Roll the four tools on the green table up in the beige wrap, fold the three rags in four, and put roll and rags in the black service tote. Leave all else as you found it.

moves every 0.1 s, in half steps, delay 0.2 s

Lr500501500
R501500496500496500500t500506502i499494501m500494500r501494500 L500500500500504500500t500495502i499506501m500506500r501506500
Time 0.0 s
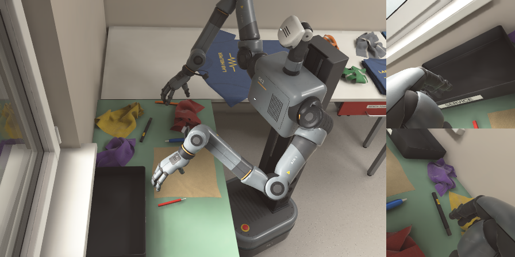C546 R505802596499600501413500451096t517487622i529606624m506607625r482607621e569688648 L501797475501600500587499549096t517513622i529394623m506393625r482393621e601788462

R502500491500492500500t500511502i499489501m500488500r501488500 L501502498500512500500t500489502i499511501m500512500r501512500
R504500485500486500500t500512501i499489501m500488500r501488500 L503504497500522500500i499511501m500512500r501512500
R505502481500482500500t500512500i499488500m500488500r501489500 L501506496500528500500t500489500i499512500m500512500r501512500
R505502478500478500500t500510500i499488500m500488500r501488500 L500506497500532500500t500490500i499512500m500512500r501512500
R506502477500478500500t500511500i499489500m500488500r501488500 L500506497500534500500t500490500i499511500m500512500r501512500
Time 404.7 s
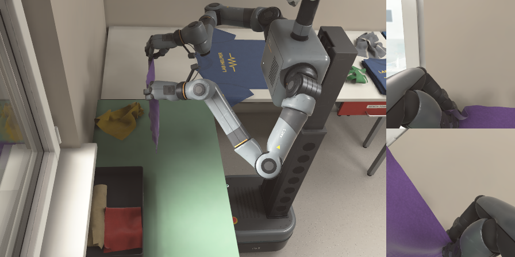C546 R475732578456588520410460481000t515541623i524548624m506548625r487547621e544723658 L480732524453570554588532535000t515459623i524451624m506451624r487452621e587754460

hold
hold
hold
hold
hold
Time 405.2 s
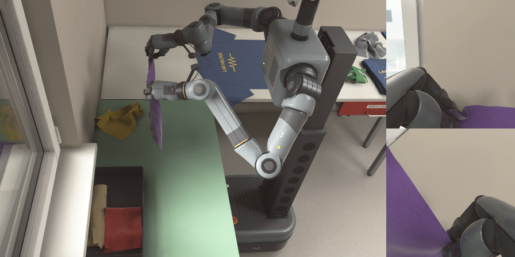C546 R476732578456588520411459481000t515541623i524548624m506548625r487547621e544723658 L480732524453570554588532534000t515459623i524451624m506451624r487452621e587754460

hold
hold
hold
hold
hold
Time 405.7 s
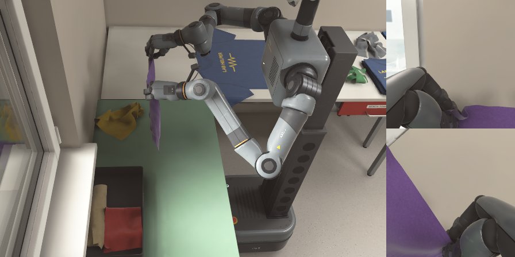C546 R476732578456588520411459481000t515541623i524548624m506548625r487547621e544723658 L480732524453570554588532534000t515459623i524451624m506451624r487452621e587754460

R497510500 L498510499
R496524502500500497500 L496524499501500498500
R495538503501502496500e505508504 L496538499501502496500
R493546502501502496500e503508500 L494544498
R493548502499502494500 L493546496500504497500
R496546502 L495546496501504496500
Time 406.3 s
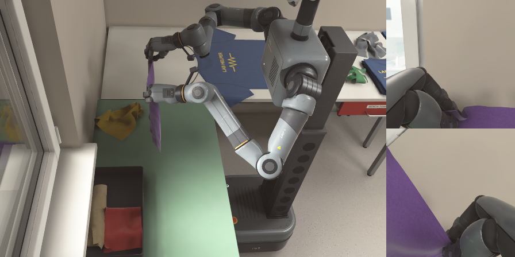C546 R475736579457588520410461481000t515541623i524548624m506548625r487547621e545724658 L480736524454570555589531534000t515459623i524451624m506451624r487452621e588755461

R510542503500500497500 L511542499
R526538503501502496500 L527536502501502496500
R536532504501502496500 L536534504501504496500
R537530502501500496500 L537532502e537504489
R536534504499502494500 L536534501500502497500e539502490
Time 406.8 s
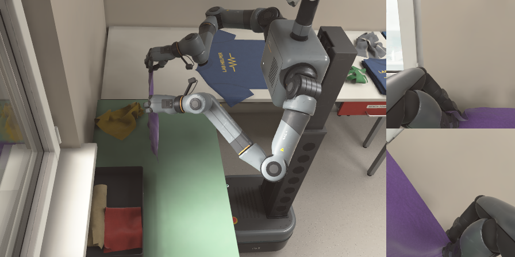C546 R475748579461590521408464482000t515541623i524548624m506548625r487547621e547729659 L480748524458571556591528532000t515459623i524451624m506451624r487452621e594758461

R534534502499502494500 L534534502501504496500
R534534502502502494500 L533534504501504496500
R536534504502502494500 L534534502499502494500
R536534504501502496500 L536534504499502494500
R536534504501500496500e512508510 L536534504501504496500
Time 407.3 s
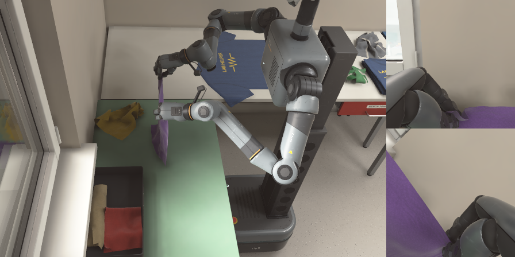C546 R486758580466592522406469484000t515541623i524549624m506549625r487547621e551733661 L491758525463572558593525529000t515459623i524451625m506451624r487452621e605760459

R535532505499500494500 L534534502
R536532504499502494500 L534534502500504497500
R536534504501502496500 L536532504501504496500
R536534501501502496500 L536534504501504496500
R534534502502502494500 L536534504501502496500
